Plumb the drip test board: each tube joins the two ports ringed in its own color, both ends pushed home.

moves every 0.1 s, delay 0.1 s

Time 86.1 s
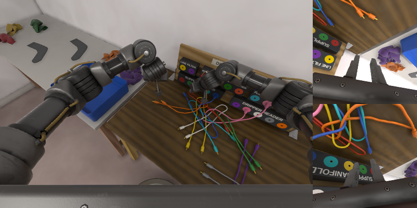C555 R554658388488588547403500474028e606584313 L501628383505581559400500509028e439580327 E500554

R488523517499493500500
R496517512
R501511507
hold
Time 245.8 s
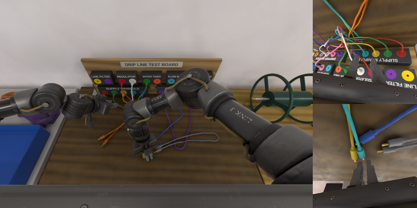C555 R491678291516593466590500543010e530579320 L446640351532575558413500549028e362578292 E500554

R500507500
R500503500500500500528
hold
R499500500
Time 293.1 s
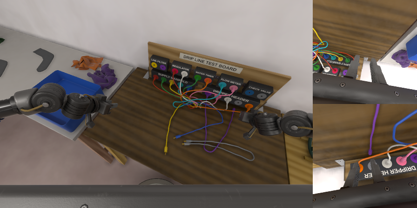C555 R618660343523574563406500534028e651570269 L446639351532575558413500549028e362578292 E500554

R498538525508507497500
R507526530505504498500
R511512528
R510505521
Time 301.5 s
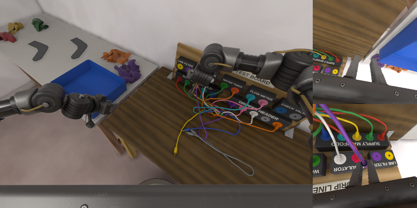C555 R552628392524567570405500532014e593564325 L446640351532575558413500549028e362578292 E500554

R472508533502521499500e424522511
R477513532501520499500e429519505
R490520525501516499500e450520499
R502526519501511500500e474523495
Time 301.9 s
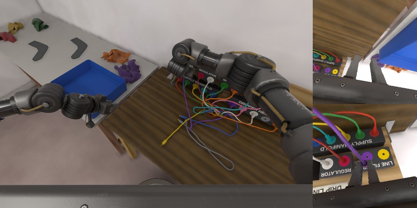C555 R543633404542566563417500555014e566572328 L446640351532575558413500549028e362579292 E500554

R509524512501505500500e494519495
R510518508e501512496
R506510504e504506498
hold
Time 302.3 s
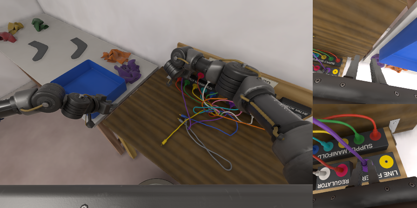C555 R545640408545565561419500559014e564577327 L446639351532575558413500549028e361578292 E500554

hold
hold
hold
hold
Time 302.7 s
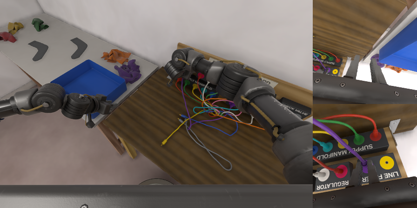C555 R546640408545565561419500559014e565578327 L446640351532575558413500549028e362579292 E500554

hold
R501500499
R501500499
hold
hold
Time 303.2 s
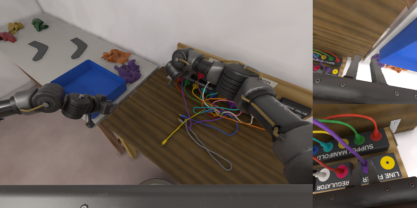C555 R546640408545565561419500559014e565578327 L446640351532575558413500549028e362579292 E500554

R501500503
R502499505
R503499507e501501500
R504499506e503504499
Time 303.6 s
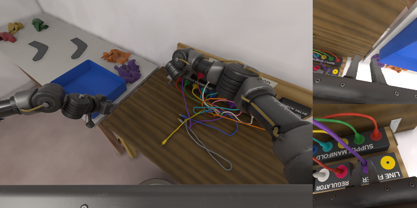C555 R546640409545565561419500559014e565577327 L446640351532575558413500549028e362579292 E500554

R506500507
R506500508
R506500506
R504500504
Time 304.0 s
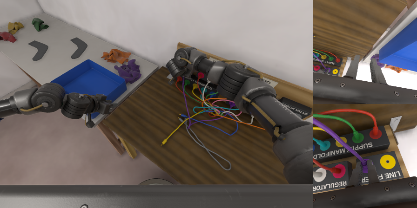C555 R548640411544565561419500559014e565578327 L446639351532575558413500549028e362578292 E500554

hold
hold
R506500506
R508500509502501499500
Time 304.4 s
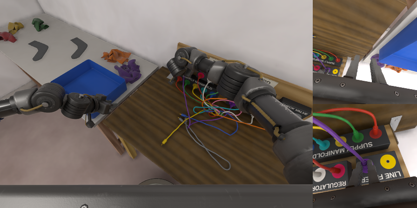C555 R548640411544566561419500559014e565578327 L446639351532575558413500549028e362578292 E500554

R510501512
R512501514503501498500
hold
hold
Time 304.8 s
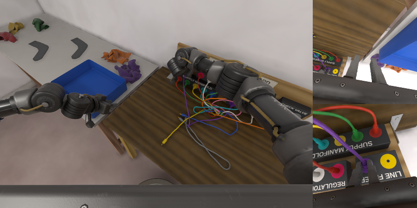C554 R549640414545565561419500559014e565578328 L446639351533574558413500549028e363578293 E500554

hold
hold
R505500504
R502500499
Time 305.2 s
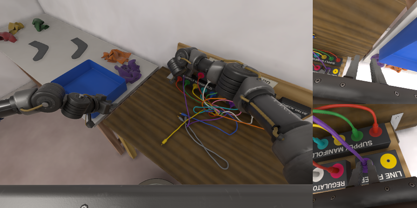C554 R549640414545565561419500559014e565578328 L446639351533574558413500549028e363578293 E500554

R501500498
R501500498
hold
hold
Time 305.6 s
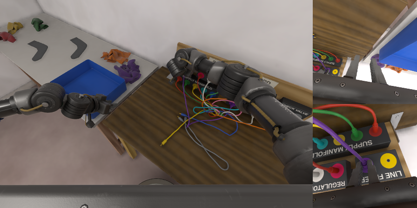C555 R549640412545564562419500559014e565578326 L446639351532575558413500549028e362578292 E500554

hold
R500500500500500500500
hold
hold
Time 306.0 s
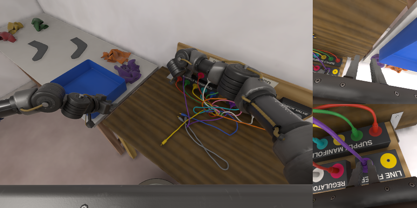C555 R549640412546563562419500559014e565578326 L446639351532575558413500549028e362578292 E500554

hold
R500500500
hold
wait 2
R500500500500500500514
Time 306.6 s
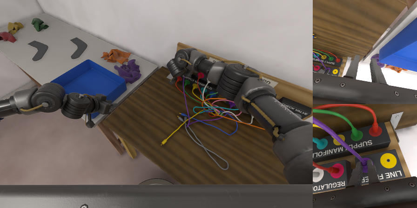C555 R549640413546563563419500559014e565578326 L446639351532575558413500549028e362578292 E500554

R500500499
R501500498
hold
R500498498
R496492494
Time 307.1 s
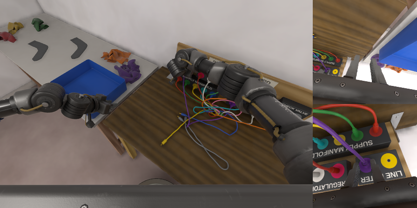C555 R549640412546563562419500559028e566578326 L446639351532575558413500549028e362578292 E500554

R491486489500498500500
R486482482500492500500e519506497
R483481477500487500500e527515493
R484483476500483500500e530519490
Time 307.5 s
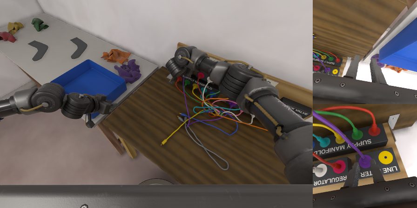C555 R545635407541563565416500554028e572580325 L446639351532575558413500549028e362578292 E500554

R485486479500483500500e526519490
R487489483500485499500e521517491
R489492486500488500500e514514490
R492495490500492500500e509512492
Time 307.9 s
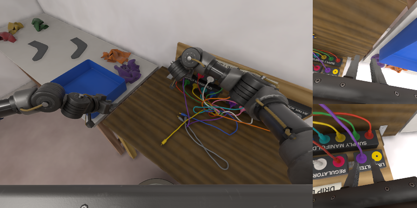C555 R539629400527563572406500535028e580587322 L446639351532575558413500549028e362578292 E500554

R495497493500495500500e506509495
R497498497500497500500e502505497
Re501502499
hold
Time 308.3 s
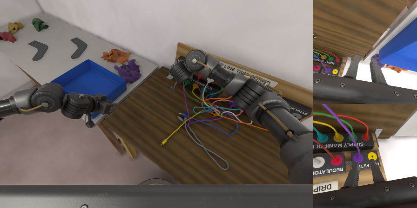C555 R537628397522563574404500529028e582589320 L446639351532575558413500549028e362578292 E500554

hold
hold
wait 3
R499500500
hold
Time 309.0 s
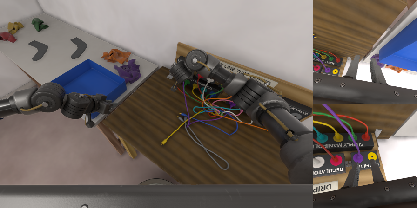C555 R537628397522563574404500529028e582589320 L446639351532575558413500549028e362578292 E500554

hold
hold
B500500498
B500500490
B500500475
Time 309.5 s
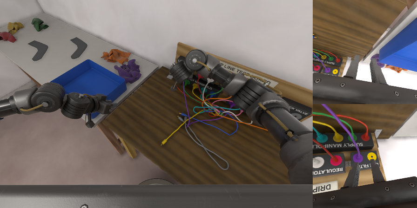C555 R537628397522563574404500529028e582589320 L446639351532575558413500549028e362578293 E500554

R502500499 B500500458
R504500499 L503500501 B500500443
B500500433
R503500500 B500500428
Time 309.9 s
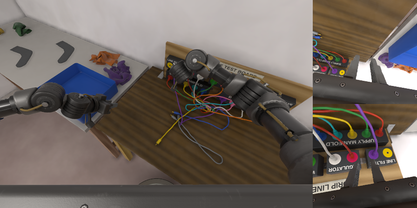C555 R537628397522563574404500529028e583590320 L446639351533575558413500549028e363578292 E500554

L501499500 B500500428
R500499499 L500499499 B500500430
B500500438
R500500500500501500500 B500500451
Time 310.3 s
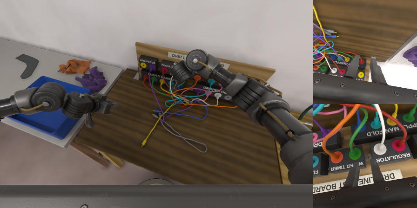C555 R538628397522563574404500529028e582589320 L446639351532575558413500549028e362578292 E500554

R499500500 B500500466
L498500499 B500500483
R497499500 L497500499
R496499500 L496500499
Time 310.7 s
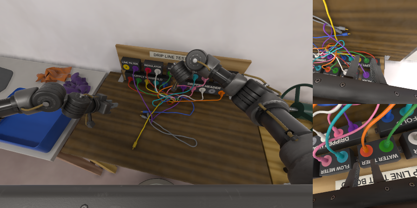C555 R537628397522564574404500529028e581590320 L446639351532575558413500549028e362578292 E500554

hold
R500500500500499500500 L500500500
hold
hold
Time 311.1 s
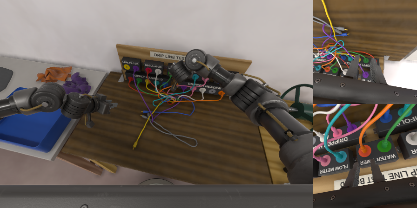C555 R537628397522563574404500529028e582590320 L446639351532575558413500549028e362578292 E500554

hold
hold
L501501498500504500500
L504502496500509500500
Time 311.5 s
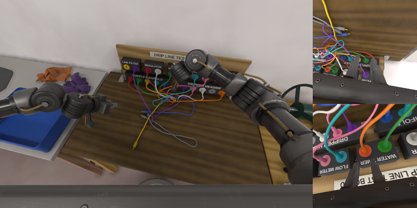C555 R537628397522563574404500529028e582589320 L446639351533575558413500549028e362578292 E500554

L506504494499514500500
L507505492499518501500
L508505491499521501500
L509505491500522500500
